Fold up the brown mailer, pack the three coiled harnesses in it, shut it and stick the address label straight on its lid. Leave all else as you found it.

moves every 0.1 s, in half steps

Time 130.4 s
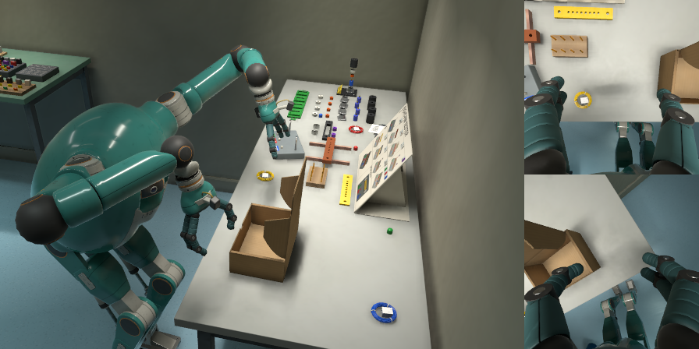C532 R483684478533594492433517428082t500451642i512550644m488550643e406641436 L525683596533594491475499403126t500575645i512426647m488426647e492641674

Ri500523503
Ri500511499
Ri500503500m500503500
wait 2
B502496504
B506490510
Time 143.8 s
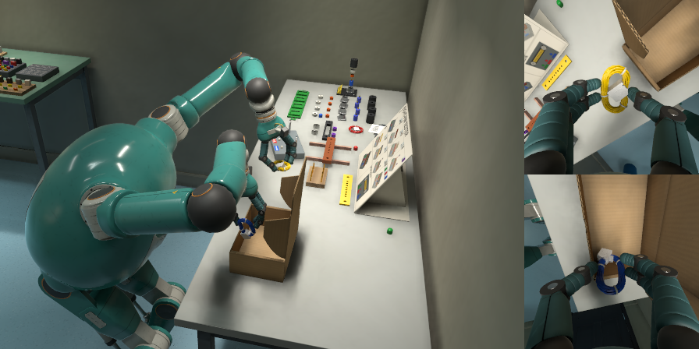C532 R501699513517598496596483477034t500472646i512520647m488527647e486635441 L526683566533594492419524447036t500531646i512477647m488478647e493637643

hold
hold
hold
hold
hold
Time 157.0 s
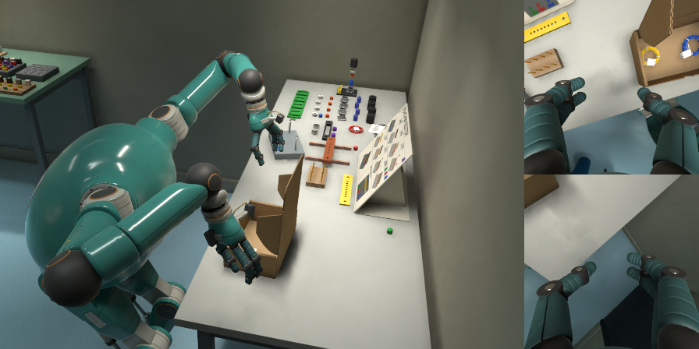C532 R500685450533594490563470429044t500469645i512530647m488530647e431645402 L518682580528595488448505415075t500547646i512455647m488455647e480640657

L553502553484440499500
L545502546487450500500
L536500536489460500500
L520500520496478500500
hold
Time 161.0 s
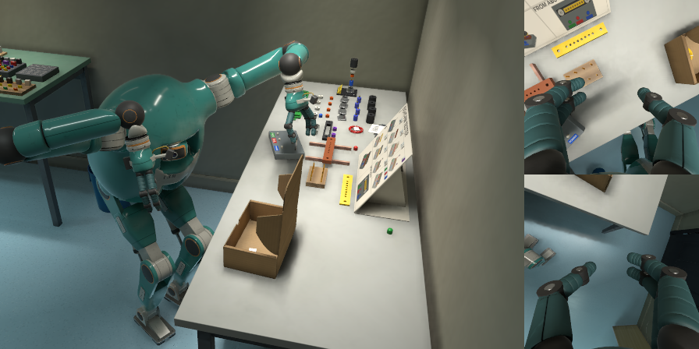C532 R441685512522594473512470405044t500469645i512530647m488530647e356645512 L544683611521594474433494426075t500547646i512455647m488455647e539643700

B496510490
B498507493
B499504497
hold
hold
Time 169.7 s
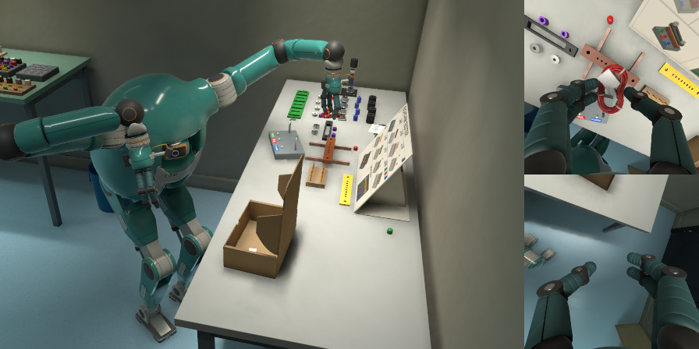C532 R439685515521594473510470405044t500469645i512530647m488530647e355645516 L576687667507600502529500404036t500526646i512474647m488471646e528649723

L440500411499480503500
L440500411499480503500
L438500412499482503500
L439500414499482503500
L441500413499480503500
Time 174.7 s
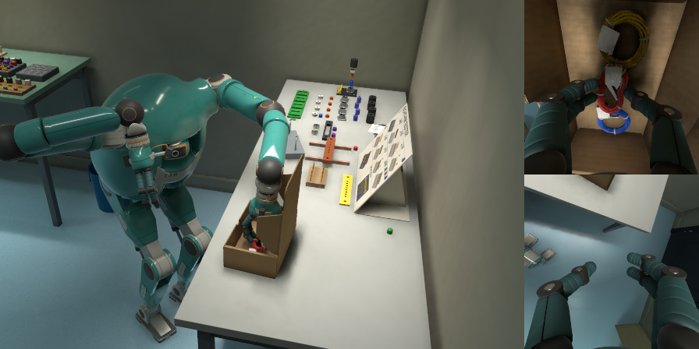C532 R439685515521594473510470405044t500469645i512530647m488530647e355645516 L511726528494600502596506471036t500526646i512474647m488471646e517661602

L496512502
hold
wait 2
Lt500501500i500499500m500499500
L498500501t500508500i500492500m500493500
L496500500t500517500i500484500m500486500
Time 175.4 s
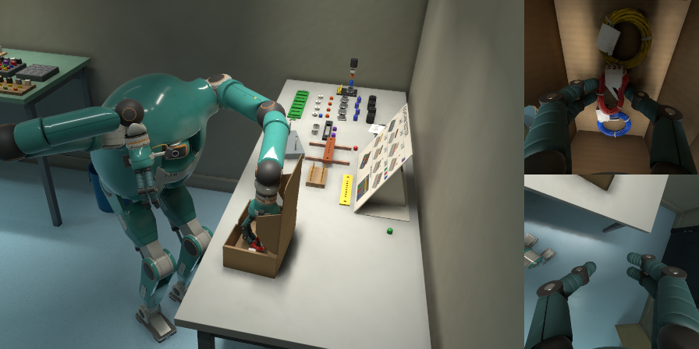C532 R439685515521594473510470405044t500469645i512530647m488530647e355645516 L511727528494600502595506471040t500528646i512472647m488470646e518662602

L496500500t500518500i500483500m500485501
Lt500515499i500486499m500489500
L500498500t500507500i500493500
L502486499t500502500
L506474499
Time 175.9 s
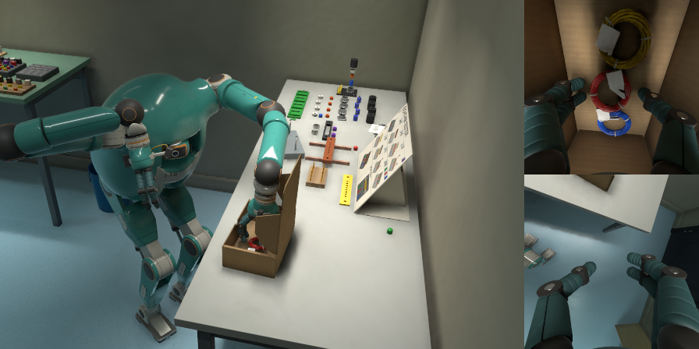C532 R439685515521594473510470405044t500469645i512530647m488530647e355645516 L510727528494600502595506471075t500547646i512455647m488455647e517661602

L508460499
L508452499
L505436498
L500424500
L481420506
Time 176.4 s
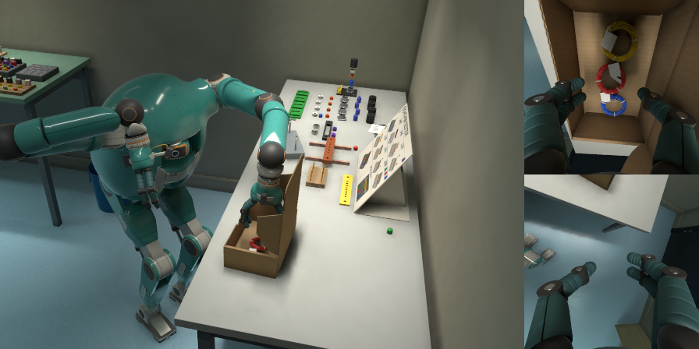C532 R439685515521594473510470405044t500469645i512530647m488530647e355645516 L512711528494600501595506471075t500547646i512454647m488455646e515654602

L461422516500502500500
L453432532497514497500
L457446550493528494500e538442551
L481464566490542493500
L506480572488552492500
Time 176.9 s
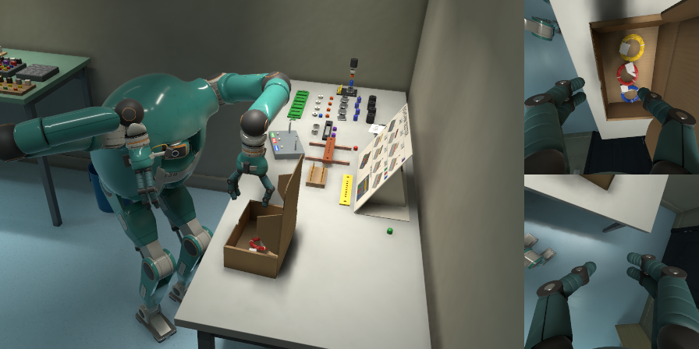C532 R439685515521594473510470405044t500469645i512530647m488530647e355645516 L503694538498600497588501453075t500547646i512454647m488455646e523640612

L519490575487558491500
L521492576486558489500
L521492574486558489500
L521492574486558489500
L521492574487558491500
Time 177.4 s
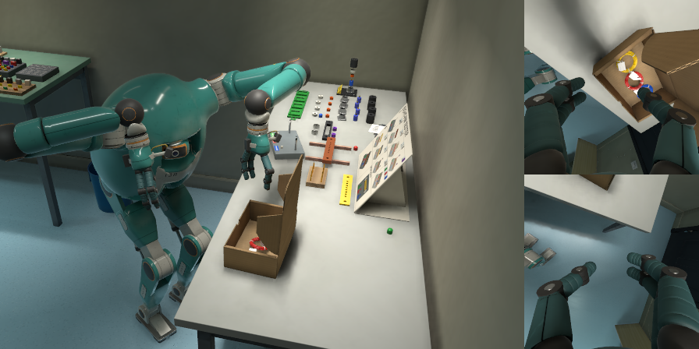C532 R439685515521594473510470405044t500469645i512530647m488530647e355645516 L508692558503598483551484415075t500547646i512454647m488455646e539637636

L522492573487558491500
L519494562490548492500
L513496549492538493500
L507498525496522495500
hold
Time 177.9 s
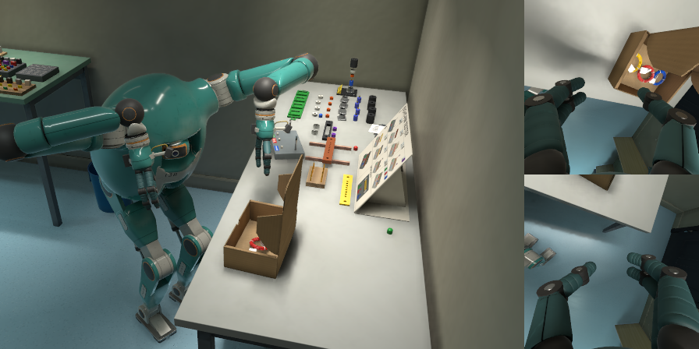C532 R439685515521594473510470405044t500469645i512530647m488530647e355645516 L513690572501596472513472405075t500547646i512454647m488455646e546640655

hold
hold
R521490508495492498500t500499500i500501500m500501500 L515504495497512499500t500496500i500504500m500504500e501500508
R546478514489482494500 L533510491492526497500t500489500i500512500m500512500
R568468520483472492500 L550514488489540496500t500489500m500512500
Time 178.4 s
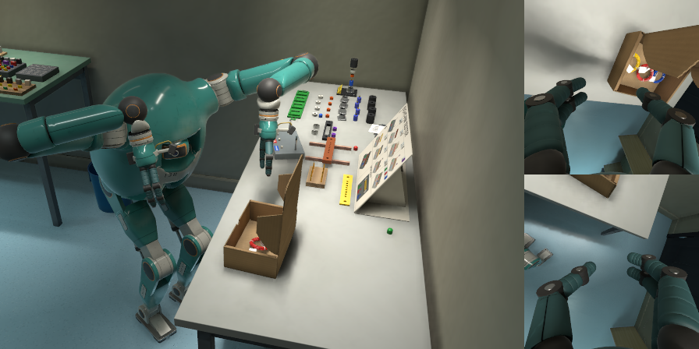C532 R444682516525592470515466407044t500469645i512530647m488530647e358644515 L516691571500595470503470405067t500543646i512458647m488458647e547641657

R581462525481468491500 L560518486489548494500t500489500i500512500m500512500
R587456526480466489500 L569522482486552493500t500498500i500502500m500502500
R586458525480466489500 L576530479484552494500t500490498i500508499m500508499
R584458525478464490500 L581544476487542500500t500497500i500501500m500501500
R584460525478464490500e559480495 L585556475491528504500t500490498i500508499m500508499
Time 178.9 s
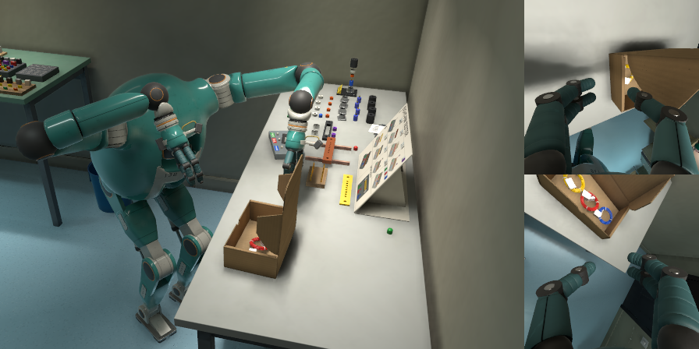C532 R467671523543583465539448424045t500468645i512530647m488531647e377639510 L535698566487591461462459417043t500530645i512470647m488470646e551652663

R586458525479466488500 L584564473492518506500t500499500i500502500m500502500
R586458525479466488500 L578566469493512508500t500493499i500506499m500505499
R586458525480466489500 L555560453495508509500t500502501i500499500m500499501
R585460523480466489500 L526550436497506508500
R585460523477464488500 L496536423499504507500i500498501
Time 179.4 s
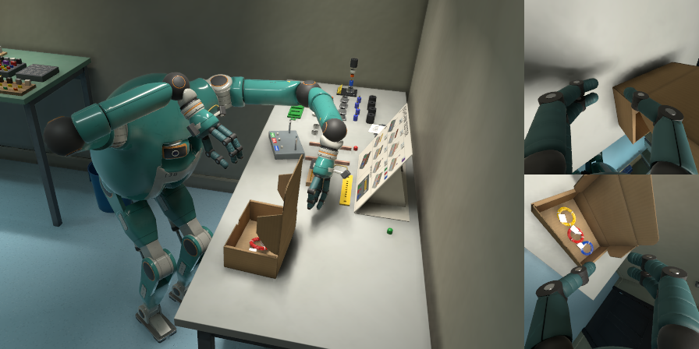C532 R491660530562572467553431451045t500468645i512530647m488531647e394636510 L551714554475587458457452424037t500527645i512473646m488473647e552665652

R583458524477466488500e549490506 L478526418501502506500
R586460520479468488500 L469520417500502504500
R588464515482470489500 L469520422500504504500
R586472505485476487500 L469518437501504506500
R584478497487484486500 L468512458501504508500
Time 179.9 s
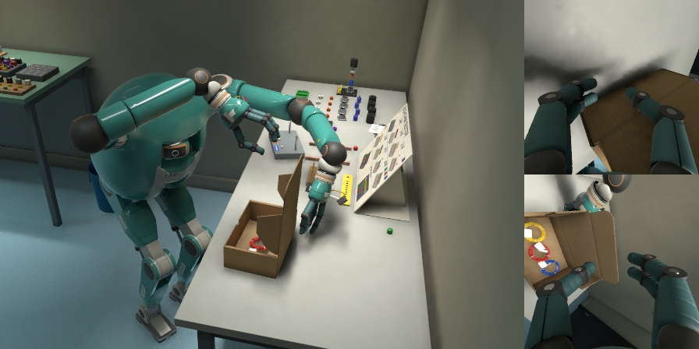C532 R513651535576560475556420478045t500468645i512530647m488531647e408635511 L545720535469586460457450425040t500529646i512472647m488472647e543671630

R580486488492492486500 L470506478501504508500
R580490483494496487500 L474504490500504509500
R574498479496500486500 L480504496501504508500
R564506482496500486500 L486502498501504506500
R538514487 L490500498
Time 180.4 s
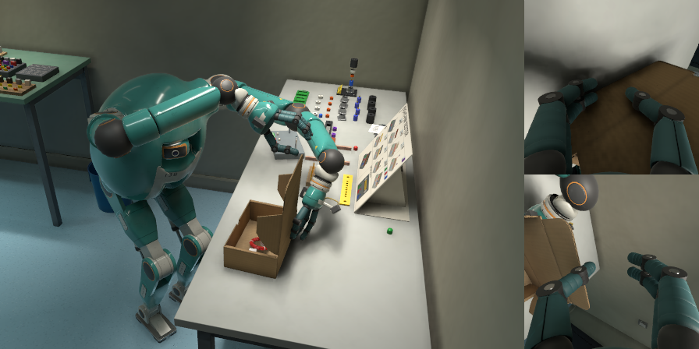C532 R536648530584548476546412487045t500468645i512530647m488531647e421639514 L537722530461584462458447426040t500529646i512472647m488472647e540673625

R514520496
R500514500
hold
hold
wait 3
R499500498
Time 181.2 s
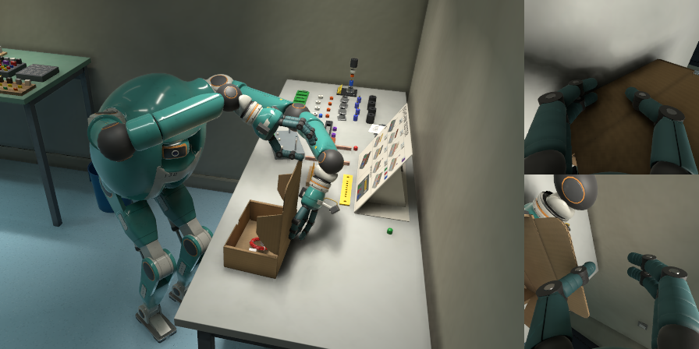C532 R538651530585547475545412487045t500468645i512530647m488531647e422640513 L537722530460584462458447426040t500529646i512472647m488472647e540673625

hold
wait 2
R502502499 L498500501
L496500502
R504504500e501496502 L496500502
R506506499e503496503
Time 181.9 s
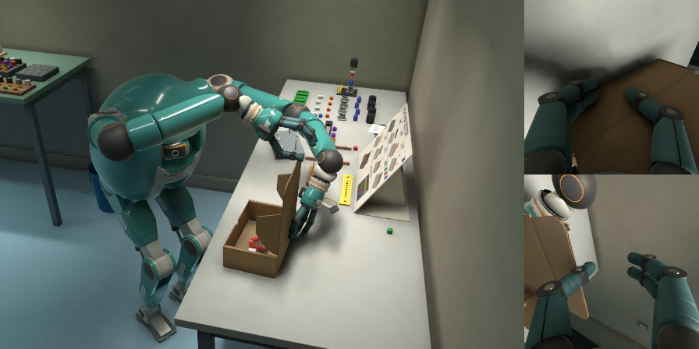C532 R538652529585547475545412487045t500468645i512530647m488531647e422640513 L536722530460584462458447426040t500529646i512472647m488472647e541673625

R506508499
R506510499
R504510500
R501510502
R501510502
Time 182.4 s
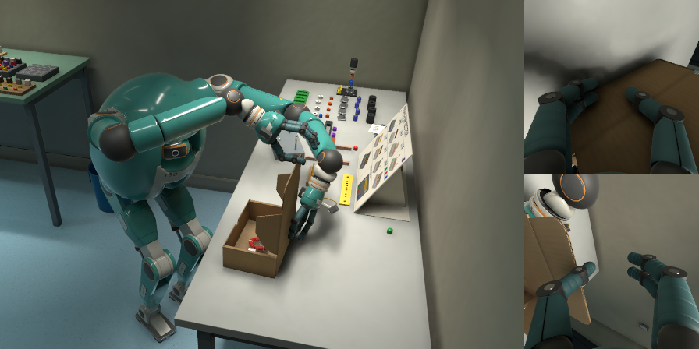C532 R539654529585547475545412487045t500468645i512530647m488531647e423641513 L536722530460584462458447426040t500529646i512472647m488472647e541673625

R500510500
R500512500
R500498500
Rt500496501
Rt500495501
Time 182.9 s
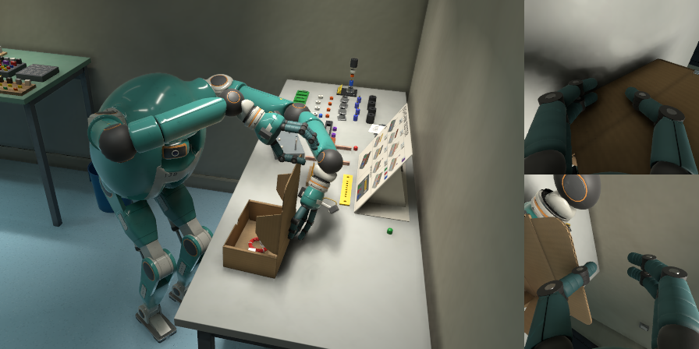C532 R539654529585547475546412487044t500470645i512530647m488531647e423641513 L536722530460584462458447426040t500529646i512472647m488472647e541673625

Rt500498500
Rt500498500
Rt500498500
R497502499
R492504501
R486508504
R480512505499500498500t500497501
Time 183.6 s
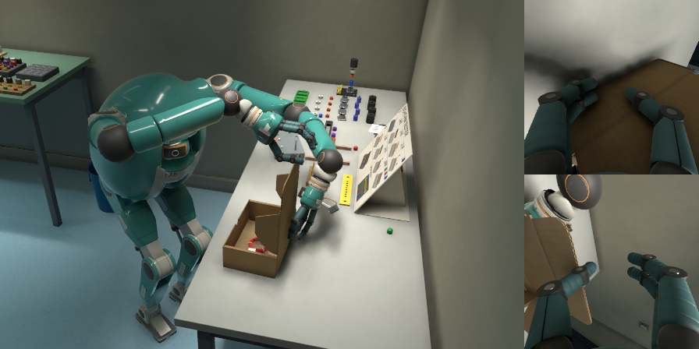C532 R538654530585547475545412487043t500470645i512530647m488531647e421641513 L536722530460584462458447426040t500529646i512472647m488472647e541673625

R475516507
R472518506499502498500t500494501
R474522505500502496500
R478526505500500496500t500490502
R476530506498500496500t500488502
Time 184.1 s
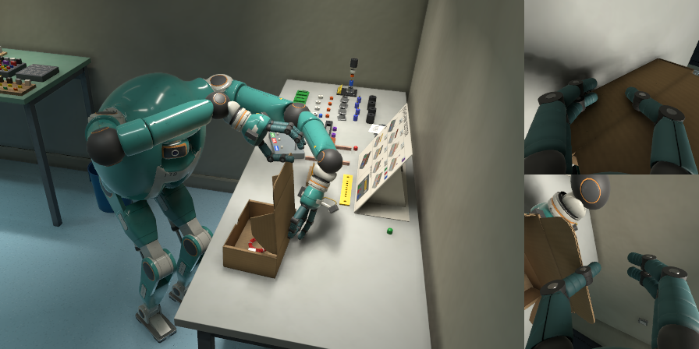C532 R531656532587543475541410488037t500477644i512530647m488531647e416643510 L536722530460584462458447426040t500529646i512472647m488472647e541673625

R473532508498500495500t500484503
R468536508499500494500t500481503
R467540509500500496500t500479503
R468548508500500496500t500476503
R470556507499500492500t500474503 Lt500501500
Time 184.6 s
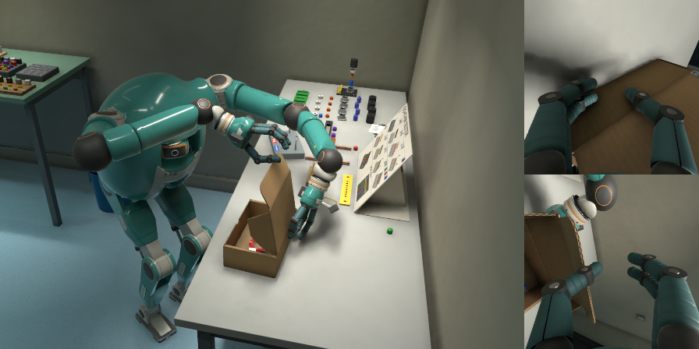C532 R521659535589537474535407490037t500477644i512530647m488531647e408646507 L536722531461584462458447426040t500529646i512472647m488472647e541673625

R474560505498500490500t500474503
R477550504498500490500t500484501
R482546504499500492500t500492500
R488542503498500495500t500496500e493522494
R494530501498500496500t500499500
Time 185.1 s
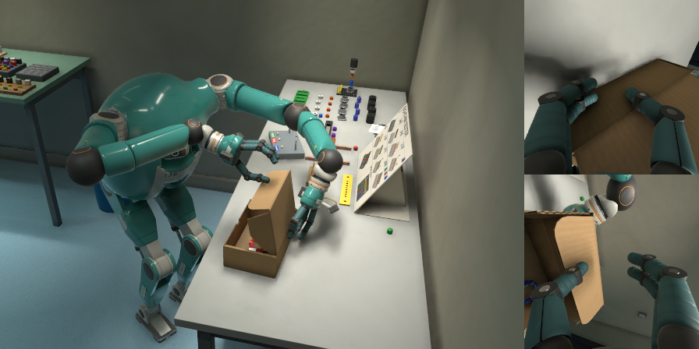C532 R515671536592530473529404492056t500458647i512530647m488531647e404654504 L536722530460584462458447426040t500529645i512472647m488472647e541673625

Rt500501500
Rt500501500 Lm500500499
Rt500501500
Rt500501500
Rt500501500
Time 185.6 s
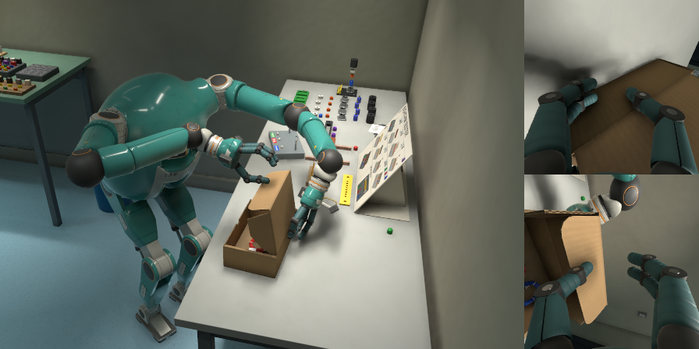C532 R515673536592529473528404492049t500464646i512530647m488531647e403654504 L536722530460584462458447426040t500529645i512472647m488472646e541673625

hold
Rt500499500
Rt500499500 Lt500501500m500500501
hold
hold
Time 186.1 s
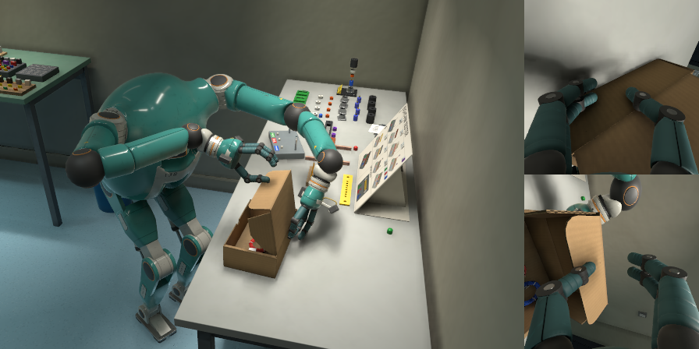C532 R515673536592529473528404492045t500468645i512530647m488531647e403654504 L536722530460584462458447426040t500529645i512472647m488472646e541673625

hold
R504502498504502514500t500494500i500504500m500503500
R505502496508502527500t500491500i500506500m500505500
R509502496511500539500t500489500i500505500m500505500
R509506496514500546500t500490501 Lt500499500
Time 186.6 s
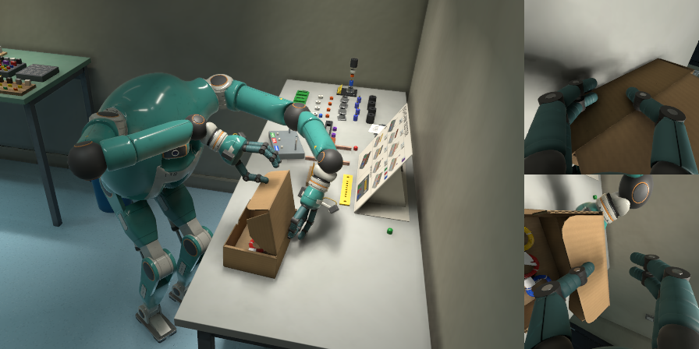C532 R516673536587542474540409488050t500467645i512534647m488534647e406648506 L536722530460584462458447426041t500530645i512472647m488472647e541673625

R511510495517500552500t500491501
R511516495515502552500t500492501
R510518498515502552500
R508522499515500552500
R505526498517500552500
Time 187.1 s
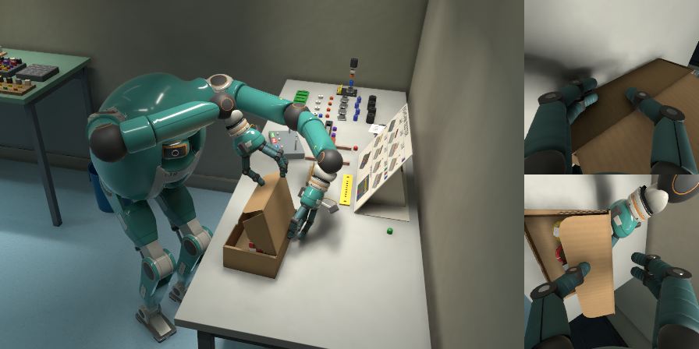C532 R517677536557580483577440477058t500460645i512536647m488536647e419640512 L536722530460584462458447426040t500529645i512472647m488472647e541673625

R504528498516500550500t500497500
R504526498513500543500
R504522498508500532500t500500501
R502514499504502518500t500501501
R499508498501502506500t500502501
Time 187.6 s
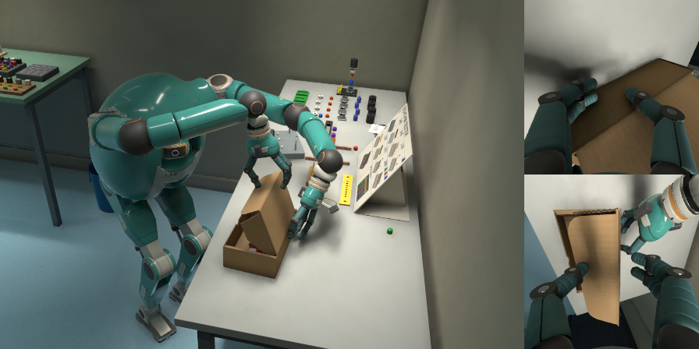C532 R517683536522597494593477473060t500459646i512536647m488536647e433640519 L536722530460584462458447426040t500529645i512472647m488472647e541673625

Rt500502500
Rt500502500
Rt500503500i500496500m500496500
R496510500t500505500i500495500m500495500 Lt500501500
R490516502499502498500t500505500
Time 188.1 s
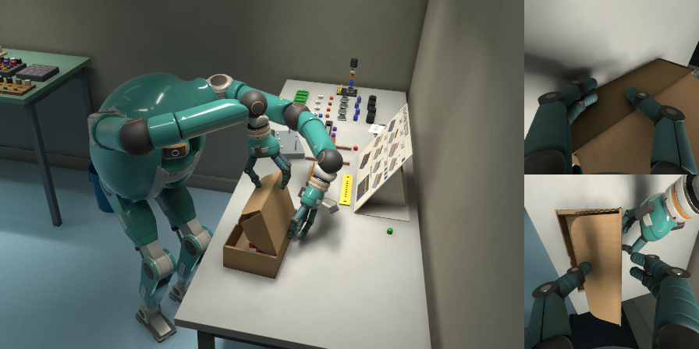C532 R517683536521597494594478473053t500463646i512533647m488533647e433640519 L536722530460584462458447426040t500529645i512472647m488472647e541673625

R487522501t500505500
R486526502t500505499i500496499m500496499
R486528502498502496500t500511497i500491498m500491498
R484532503497502493500t500500501i500500501m500500501e475508483
R480540505496502486500t500498501i500502501m500502501e463510477
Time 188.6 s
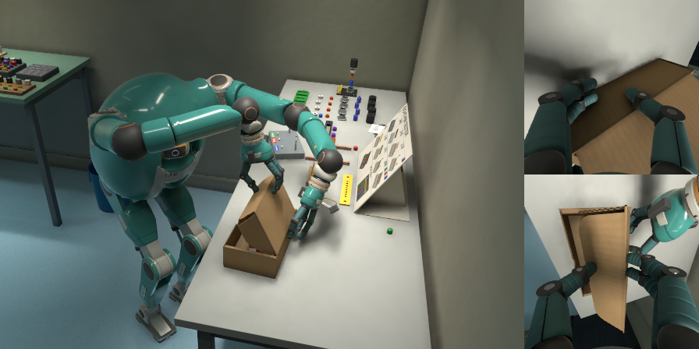C532 R513688537523597493593476472040t500471644i512528646m488528646e429642516 L536722530460584462458447426040t500529645i512472647m488472647e541673625

R476548504494500483500i500503501
R476548504493500479500t500498501
R478546505495500478500 Lm500500499
R483540506495500478500
R485538505495500480500
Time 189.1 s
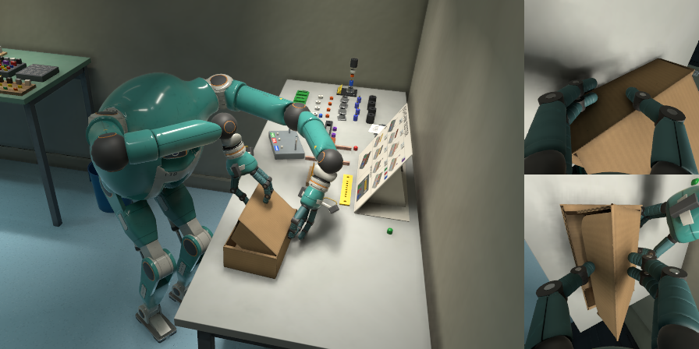C532 R507699539540591488587458474046t500467646i512531647m488530647e418646510 L536722530460584462458447426040t500529645i512472647m488472646e541673625

R485534505494500483500 Lm500501500
R485532505495500485500
R486528504497500488500t500501500
R490524502499500492500
Ri500499500
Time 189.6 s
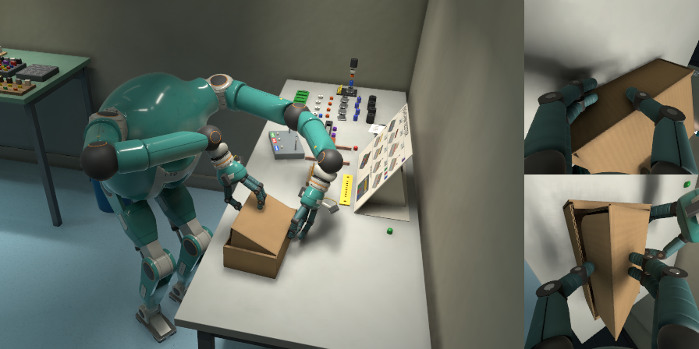C532 R503706540550585485581447476048t500466646i512532647m488531647e412651507 L536722530460584462458447426040t500529645i512472647m488472646e541673625

hold
R502502499t500503499m500498500
Rt500504499
R499502498t500499499i500503500m500503500
R496504500502502504500t500495499i500507499m500507499
R490506502501502508500t500494499i500507499m500508499
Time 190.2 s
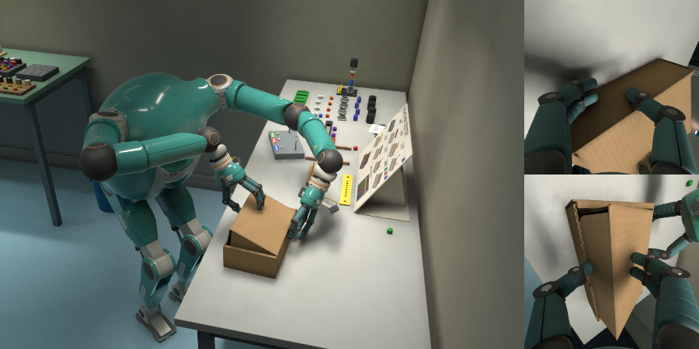C532 R502707540550585485582448475053t500464645i512534647m488534647e411651506 L536722530460584462458447426040t500529645i512472647m488472646e541673625

R485508505503500512500 Lt500500501
R481510506506500517500t500498500m500504500
R483512506508500523500
R486516504508500527500i500499501e524492509 Lt500500499m500499500
R490520502507500525500m500499501e526494510
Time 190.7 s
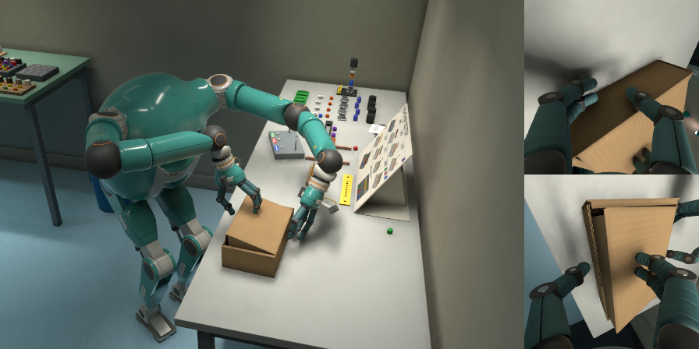C532 R497710542532594490590466472064t500460645i512541646m488541646e414650508 L536722530460584462458447426040t500529646i512472647m488472646e541673625

R495520502507500521500i500498501m500498501
R496520502505500515500i500497500m500497500
R498520501503500512500
R498516501501500508500i500497500
R498516501503500507500i500497500m500497500
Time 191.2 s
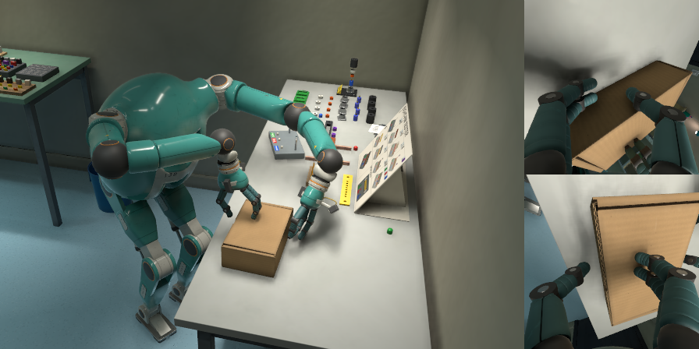C532 R496714542522597493593477472063t500460645i512540646m488540646e418650509 L536722530460584462458447426041t500529645i512472647m488472646e541673625

R497516499502500505500i500496500
Ri500495500m500496500
hold
Ri500494501m500495501
R497512499 L502498499
R497502499i500494501m500494501 L506488499
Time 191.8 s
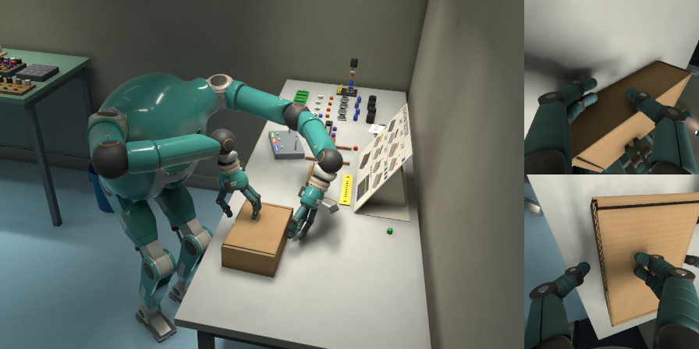C532 R496714542522597493593477471063t500460645i512540647m488540647e418651509 L536722530460584462458447426041t500529645i512472647m488472646e541673625

R496488500i500493500 L513476500
R489472496503508503500m500495500 L516460506500500496500
R482458489504516500500i500498500m500498500 L513446514504502489500
R468462484507526497500i500503500m500502500 L499440527506506480500
R460474479509532496500 L487438539508508470500
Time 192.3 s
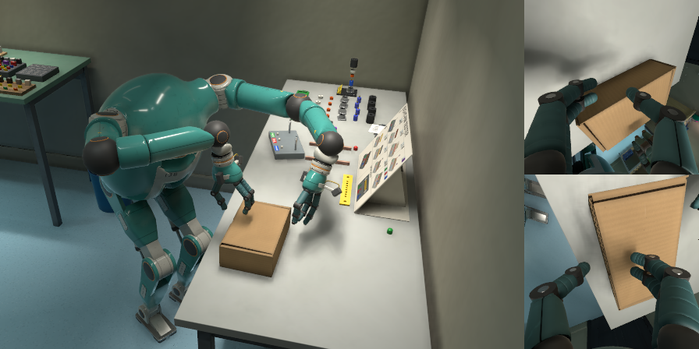C532 R491706539522597495588478457058t500460645i512535647m488536647e413648508 L538709535469589466450454426041t500529645i512472647m488472646e542665627

R458480475510534493500m500503500 L482440548510510465500
R458482475510536493500i500502500 L481444550511512466500
R456482476509536496500e441486496 L482452552512514468500
R457480478509534496500 L484456556511518471500
R459480477511534495500 L486464561510524474500
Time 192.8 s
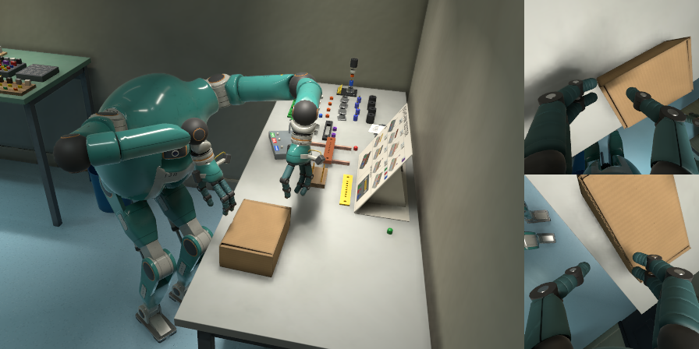C532 R479700533525597495568479430060t500460645i512538647m488538647e397645506 L534695550494597477430479431041t500529645i512472647m488472646e544650636

R459482477511536495500 L487472563511528475500
R458482475509536496500 L489478562512528477500
R458480475508534494500 L490482564511530480500
R457482478510534493500 L490484566511530482500e504474538
R457482478511536495500 L490484566511530482500
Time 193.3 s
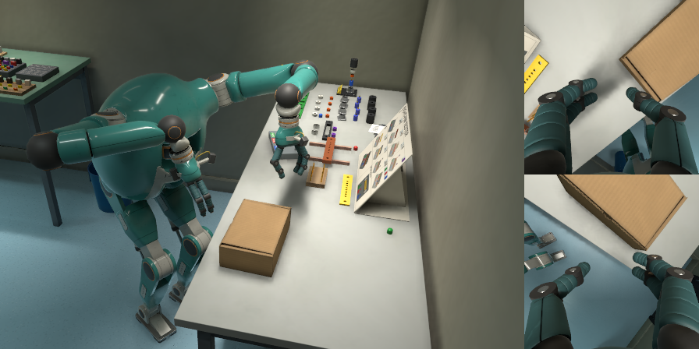C532 R468695526529596495539483410060t500460645i512538647m488538647e381645507 L532690567509599486412501452041t500529645i512472647m488472646e546643647

R456482476509536496500 L490482564511530482500
R458482475509534496500 L491484563511530482500
R459480477509534496500 L491484563511530480500
R457480478511534495500 L490486566511530480500
R457482478510534493500 L490484566511530482500
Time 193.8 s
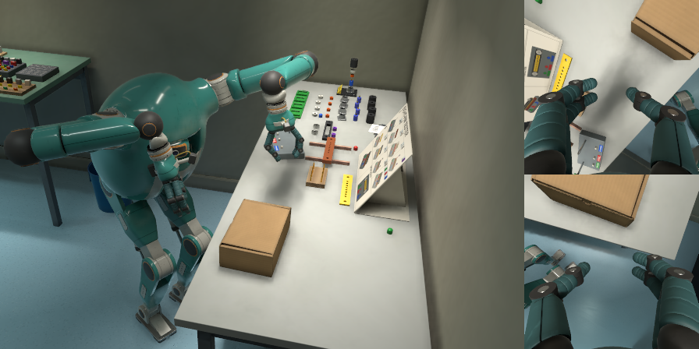C532 R458691521531595494510490401060t500460645i512538647m488538647e366645511 L530686583523597490405520477041t500529645i512472647m488472646e546638658

R458482475508536494500 L491484563511530482500
R458482475509536496500 L492486554510526484500
R459482477509534496500 L494490540508520488500
R465484481509528496500 L497496521504510494500
R474488486507522497500 L499500507
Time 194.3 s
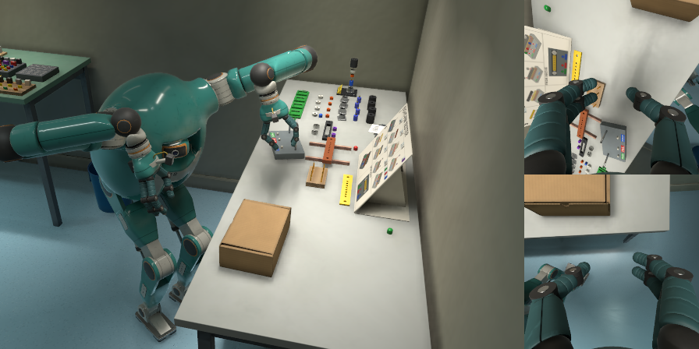C532 R447686515533594492479499402060t500460645i512538647m488538647e354646516 L528683596533594490406533499041t500529645i512472647m488472646e546636666

R485494491504512498500
R496498495500504500500
R500500500
L500500500
hold
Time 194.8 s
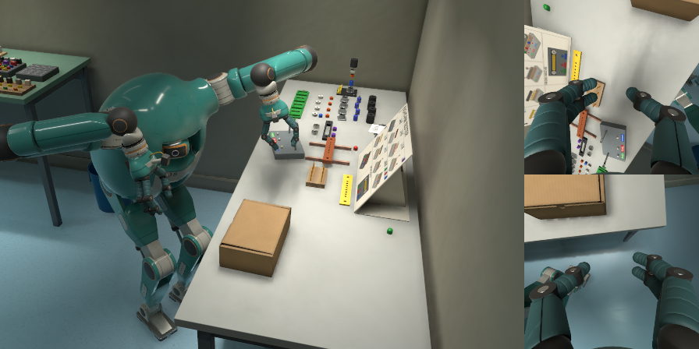C532 R445685513533594491473500404060t500460645i512538647m488538647e352646517 L528683596533594491406533499041t500529645i512472647m488472646e546636666

B498504500
B494512501
B489520502
B486526502
B484529502
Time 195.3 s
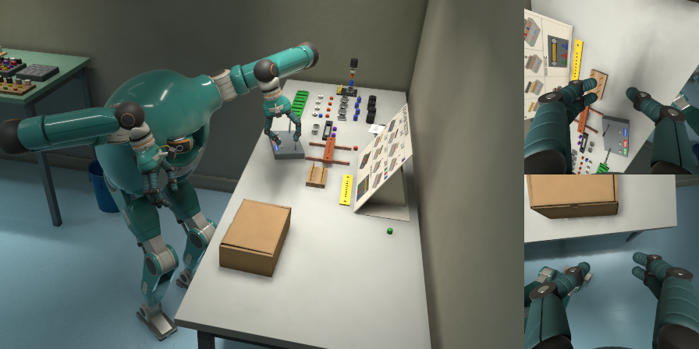C532 R448685524533594491474500403060t500460645i512538647m488538647e355646525 L531683607533594491406533498041t500529645i512472647m488472646e548636675

B483531502
B483530503
R500500500 B485527502
B489520502
B493513501
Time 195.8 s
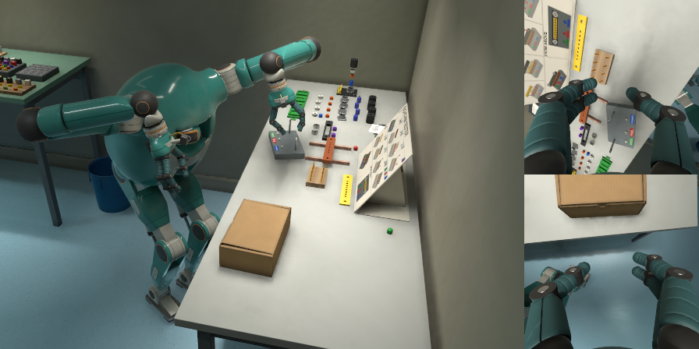C532 R453685540533594491475500403060t500460645i512538647m488538647e360646541 L535683624533594491406533497041t500529645i512472647m488472646e552636693

hold
hold
hold
hold
hold
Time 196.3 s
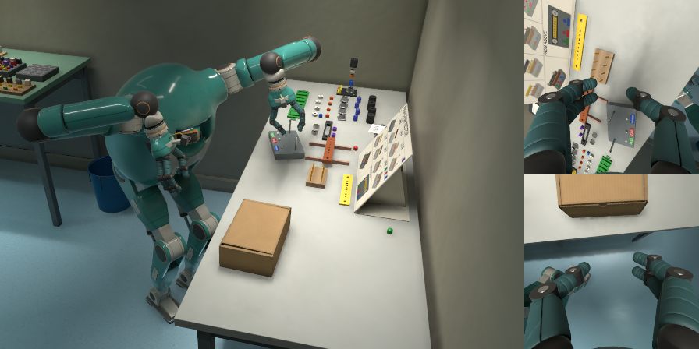C532 R453685540533594491475500403060t500460645i512538647m488538647e360646543 L535683624533594491406533498041t500529645i512472647m488472646e553636694

hold
hold
hold
L517502519500502496500t500496500i500506499m500505500
L537506538500506491500
L554510557499508487500t500496500
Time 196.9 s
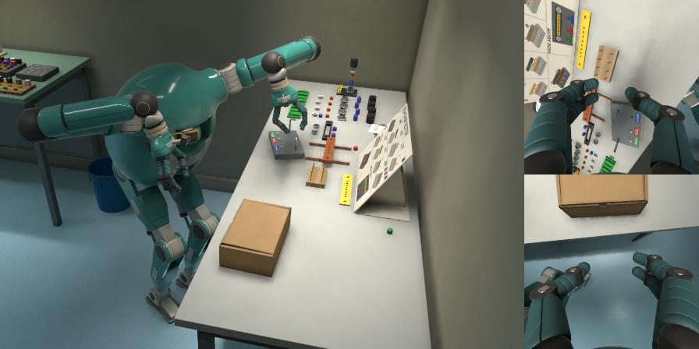C532 R453685540533594491475500403060t500460645i512538647m488538647e360646543 L539683628536593491407536500035t500527645i512475646m488475646e553638699

L566510567498510486500t500496500i500505500m500505500
L570512572499510483500t500496500m500504500
L570512572501510482500t500499500i500499500m500501500
L569512570501510482500t500495499i500504499m500504499
L570512572499510483500t500498500i500501500m500501500
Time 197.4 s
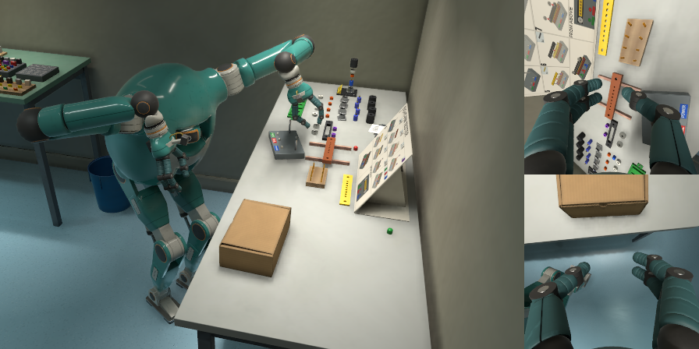C532 R453685540533594491475500403060t500460645i512538647m488538647e360646543 L558686646548586485414550508027t500523645i512479646m488479646e549644727

L570512572499510483500t500496499i500504499m500504499
L570512572499510483500t500491497i500508498m500508498
L570510572499510483500t500499500i500501500m500501500
L570512572499510483500t500503501i500497501m500497501e433512579
L570512572501510482500e436516567
